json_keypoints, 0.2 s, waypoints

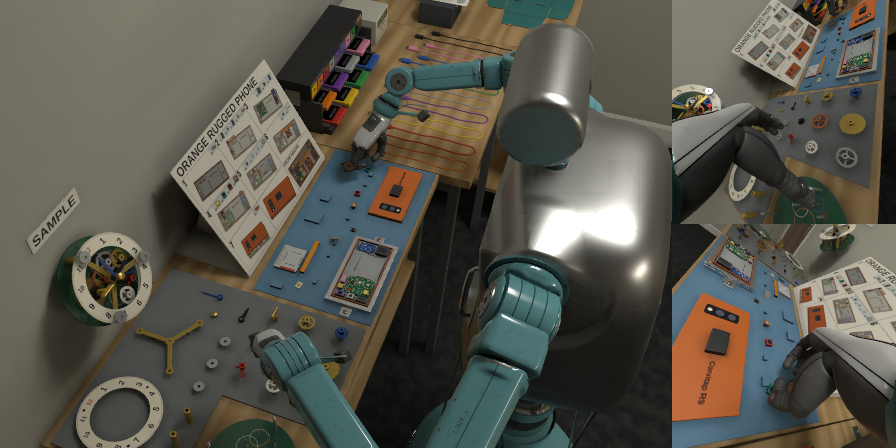R 482 -380 32, 1 0 -100, 53 84 1, 8, tips 17 30 106, 18 64 108, 6 44 74. L 422 302 149, 0 0 -100, -77 64 0, 96, tips 15 12 123, 21 -106 124, 4 -106 125. Base. Camera 88 891 1253, 24 -64 -73, -94 -34 -1
{"right": {"points": [481.5, -380.2, 152.3, 474.6, -391.7, 32.2, 489.8, -367.8, 32.4], "thumb": [17.3, 30.4, 106.5], "index": [17.8, 63.6, 108.3], "middle": [6.3, 43.9, 73.9]}, "left": {"points": [422.7, 302.0, 269.4, 377.7, 339.3, 149.7, 466.9, 265.0, 149.2], "thumb": [15.2, 12.0, 123.1], "index": [21.2, -105.7, 124.2], "middle": [4.1, -106.2, 125.3]}, "base": [0.0, 0.0, 0.000]}

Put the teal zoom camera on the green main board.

{"right": {"points": [484.3, -389.4, 152.3, 478.0, -402.5, 32.3, 491.8, -377.4, 32.3], "thumb": [17.3, 30.2, 106.5], "index": [17.8, 63.6, 108.2], "middle": [6.3, 43.9, 73.4]}, "left": {"points": [422.5, 301.8, 269.5, 377.5, 339.1, 149.7, 466.6, 264.8, 149.3]}, "base": [-0.1, -0.1, 0.000]}
